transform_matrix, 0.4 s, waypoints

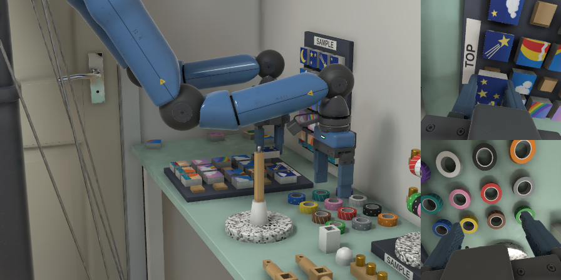R 549 -362 77, 0 0 -100, 0 -100 0, 94. L 550 -22 63, 0 0 -100, -100 4 0, 41. Base. Camera -150 -1628 568, 31 91 -26, 95 -32 -1
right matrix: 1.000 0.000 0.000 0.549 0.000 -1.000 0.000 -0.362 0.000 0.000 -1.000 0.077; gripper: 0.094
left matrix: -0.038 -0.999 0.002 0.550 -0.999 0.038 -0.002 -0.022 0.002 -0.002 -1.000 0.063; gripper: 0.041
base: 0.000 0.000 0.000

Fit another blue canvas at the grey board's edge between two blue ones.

left matrix: -0.036 -0.999 0.002 0.548 -0.999 0.036 -0.002 -0.021 0.001 -0.002 -1.000 0.045; gripper: 0.032
base: 0.000 0.000 -0.001
